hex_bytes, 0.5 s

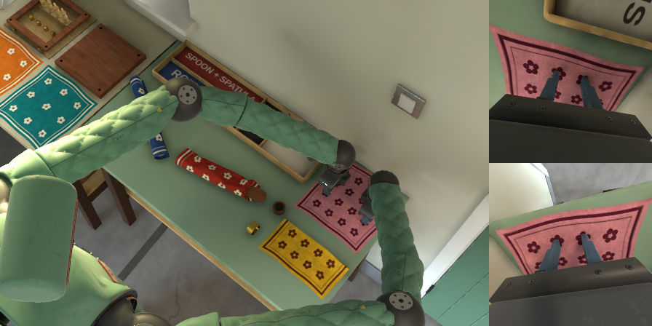R 397 1795 772, -1 100 0, -64 -1 -77, 41. L 284 1792 870, 0 100 0, 64 0 77, 41. Base. Camera 1809, 0 88 47, 100 0 0

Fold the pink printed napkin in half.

80580381B800800800A177FE802822800800800A09800800800
